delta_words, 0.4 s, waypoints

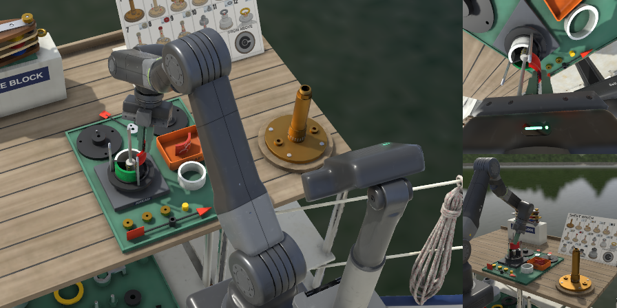R -119 1420 1236, -7 94 -34, 98 0 -20, 6. Base. Camera 1580, 5 76 65, 100 -6 0

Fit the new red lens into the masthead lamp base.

R down 42 tipaway 0 close 2 B500500500
